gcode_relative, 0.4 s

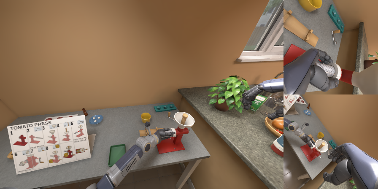R 404 -364 506, 0 0 -100, 76 65 0, 42, tips 15 18 124, 21 76 125, 4 75 126, -12 76 122, -28 78 109. L 552 -151 155, 23 -97 3, -75 -15 65, 48, tips 15 -17 124, 21 -79 125, 3 -80 125, -13 -74 121, -28 -76 109. Base. Camera 123 7 723, 84 9 -54, 11 -99 0

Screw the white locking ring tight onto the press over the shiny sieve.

T1 G91 G1 X0.3 Y0.0 Z-0.1 A0.0 B0.0 C0.0 S42.2
T2 G91 G1 X-3.2 Y-0.7 Z-0.3 A10.1 B-38.6 C-2.7 S33.0
T2 M100 (thumb) -0.1 2.7 0.5
T2 M100 (index) 0.1 -1.8 0.4
T2 M100 (middle) 0.2 -1.5 0.4
